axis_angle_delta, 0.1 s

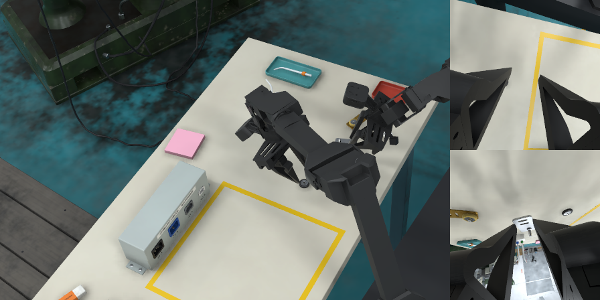R 375 100 62, 60 20 -77, -33 94 -2, 24. L 408 262 97, -44 1 -90, 1 100 0, 39. Camera -187 1077 1352, 46 -47 -75, -80 -59 -13

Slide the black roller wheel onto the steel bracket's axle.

right rotation: -0.54 -0.34 -0.77 0.1; gripper: 1.4
left position: 1.5 -1.7 -2.4; rotation: 0.01 1.00 0.02 5.1
